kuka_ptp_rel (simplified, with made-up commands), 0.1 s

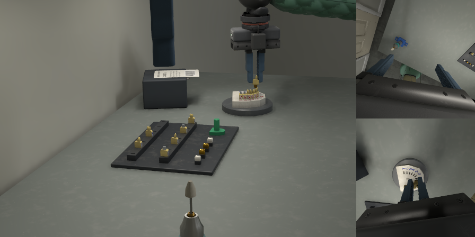R joints -17 78 25 108 81 -100 -82, 570 -704 78, 0 0 -100, -100 -8 0, 13. L joints 108 33 -90 97 -74 97 -115, 773 72 319, 0 0 -100, 0 -100 0, 110. Torso joints 605. Base. Camera 762 698 437, 0 -95 -31, -100 1 -4

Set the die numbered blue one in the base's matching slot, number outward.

R: GRIP(0.0)
